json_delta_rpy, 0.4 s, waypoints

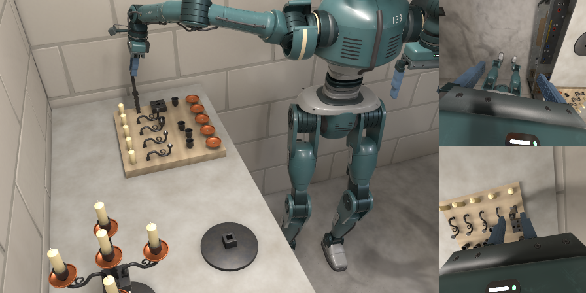R -131 -758 1076, 5 -25 -97, -98 -21 0, 32. L 417 -4 1257, 0 0 -100, 0 -100 0, 110. Base. Camera 1214 -563 1780, -77 7 -63, 10 99 -2

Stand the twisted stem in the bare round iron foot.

{"right": {"position": {"x": 1.3, "y": -10.2, "z": -38.2}, "rotation": {"roll": -0.1, "pitch": 0.0, "yaw": 0.0}}, "left": {"position": {"x": 0.0, "y": 0.2, "z": 0.0}}}
